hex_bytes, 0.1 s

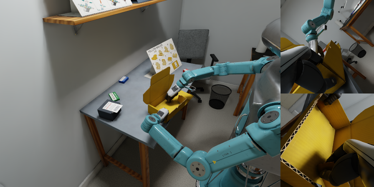R 185 711 864, -13 95 30, -90 2 -44, 0, tips 13 40 123, 18 53 123, 5 50 124. L 115 692 660, 16 87 46, -54 47 -70, 8, tips 18 -36 123, 21 -57 123, 4 -61 124. Base. Camera 734, -3 60 80, 100 5 0

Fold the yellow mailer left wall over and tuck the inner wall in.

800800800800800800FFF800800800800800800800800800800800800800800800E718028278098047E58028027EB801800800800
